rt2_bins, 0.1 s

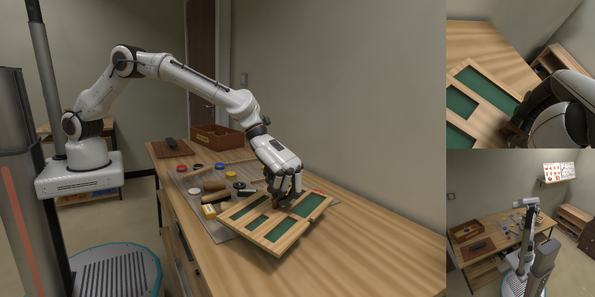R 606 -582 106, 1 1 -100, 39 -92 0, 8, tips 22 51 176, 33 80 177, 8 80 177, -14 61 79, -31 60 72. Base. Camera 203 -1056 440, 40 87 -29, 91 -41 1

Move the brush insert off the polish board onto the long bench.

0 121 111 125 128 129 116 255 128 128 128 128 128 128 128 128 128 128 128 128 128 128 128 128 128 128
